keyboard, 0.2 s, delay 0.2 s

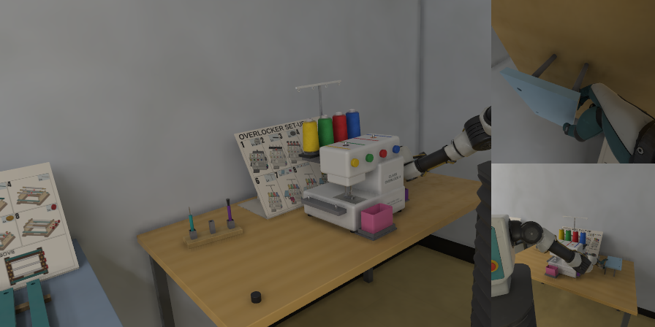R 566 464 1581, -7 -12 99, -1 99 12, 34, tips 15 22 125, 24 72 126, 6 72 125, -10 41 66, -21 39 60. Base. Camera 1277, -3 25 97, 99 10 0

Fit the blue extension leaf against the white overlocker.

> r1 w2 x16 thumb 0 5 -1 index -1 -4 0 middle 0 -4 0
